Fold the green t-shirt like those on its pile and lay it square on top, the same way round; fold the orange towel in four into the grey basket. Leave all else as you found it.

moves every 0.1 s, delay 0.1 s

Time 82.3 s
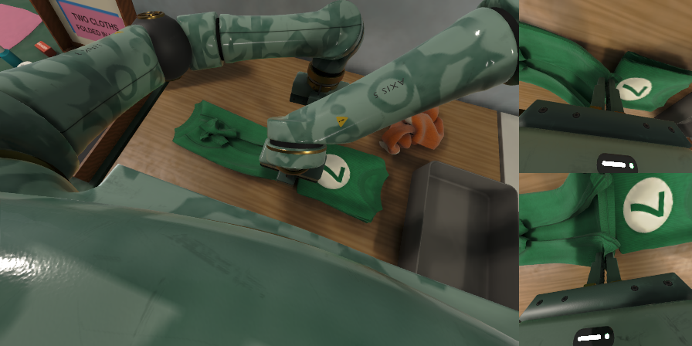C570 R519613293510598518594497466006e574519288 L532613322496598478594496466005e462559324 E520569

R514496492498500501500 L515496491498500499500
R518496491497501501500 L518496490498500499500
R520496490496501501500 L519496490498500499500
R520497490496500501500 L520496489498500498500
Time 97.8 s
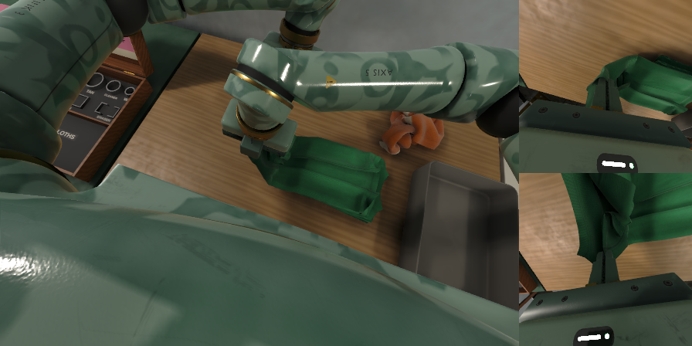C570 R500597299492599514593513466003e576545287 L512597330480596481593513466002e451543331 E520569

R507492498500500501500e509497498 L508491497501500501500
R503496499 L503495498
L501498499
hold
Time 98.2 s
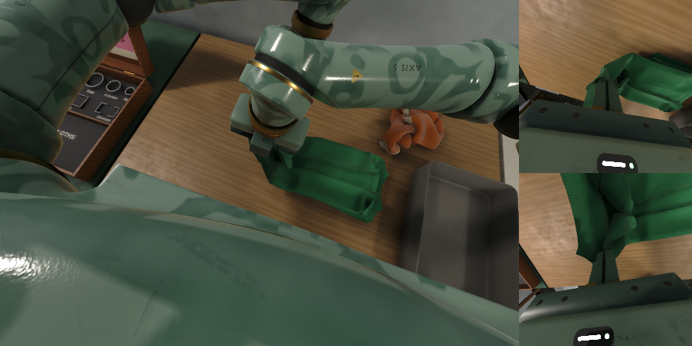C570 R502595298491599514593514466003e579544287 L514595329479596482593514466002e453541331 E520569

hold
R500499499
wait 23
B500499500
B499492500
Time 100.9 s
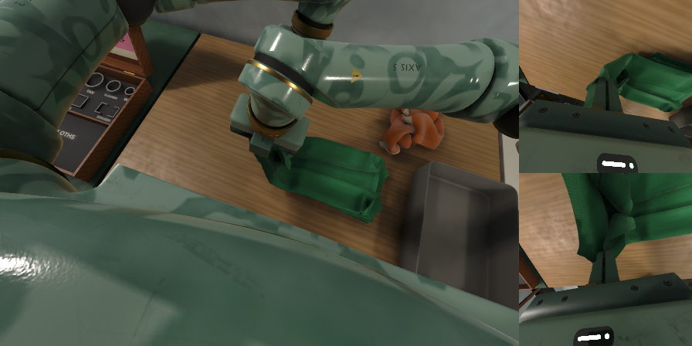C570 R502595298491599514593513466003e579544287 L514595329479596482593514466002e454541331 E520569

B498481501
B498469501
B497459501
L502499499500500501500 B496453501
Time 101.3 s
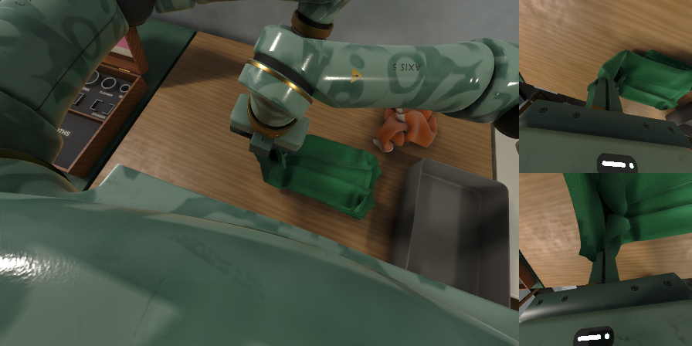C570 R502595298491599514593513466003e581544286 L514595329479596482593514466002e456541330 E520569

B496449501
B497450501
R500500500 B497453501
B497460501
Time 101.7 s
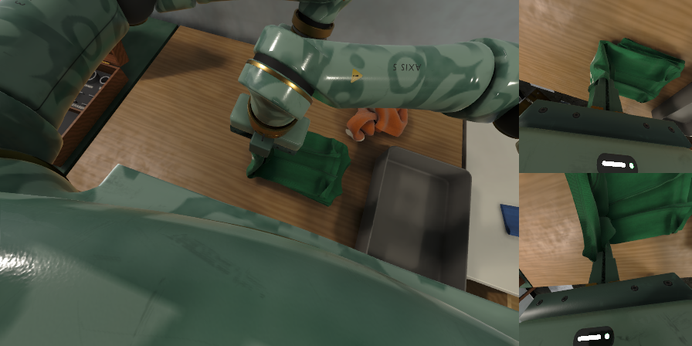C570 R502594298491599514593514466003e581544286 L514595329479596482593514466002e456540330 E520569

B497470501
B498483501
hold
hold
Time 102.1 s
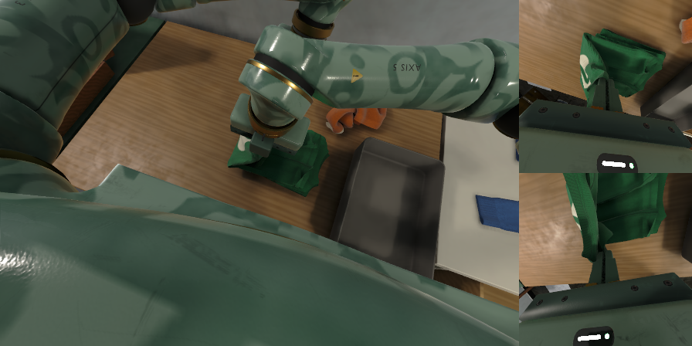C570 R502595298491598514593514466003e578544287 L514594329478596482593515466002e453540331 E520569

hold
hold
hold
hold
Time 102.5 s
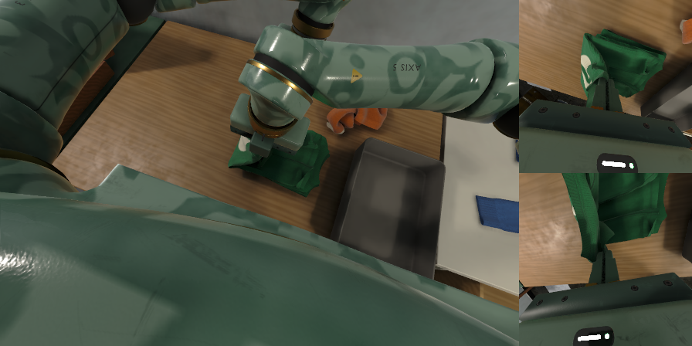C570 R502595298491599514593514466003e579544287 L514595329479596482593514466002e454540331 E520569

L499500500
hold
hold
R502501499501500501500 L502501499501500501500
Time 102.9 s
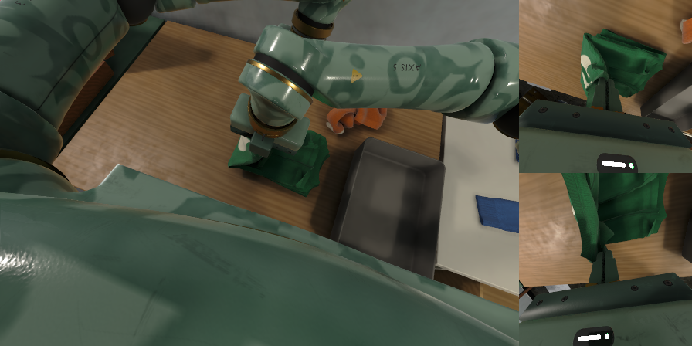C570 R502595298491599514593513466003e579544287 L514595329479596482593514466002e454540331 E520569

R505504498501500503500 L505503498501500503500
R508506497502500505500 L509506497502500505500
R510508497502500506500 L511508497502500506500
R512510497502500507500 L512509497503500507500
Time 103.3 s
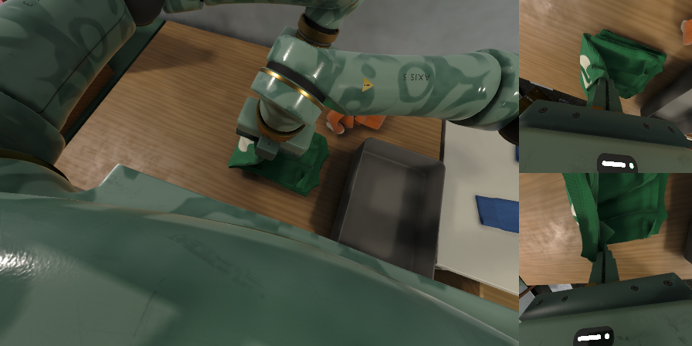C570 R504597298486598516592519467003e585548284 L517597329473595484592520467002e461540329 E520569

R513511497503500508500 L513510496503501507500
R513511496503500508500 L513511495503501507500
R512512495503500508500 L513512495503500508500
R512512496503501508500 L513512496504500508500
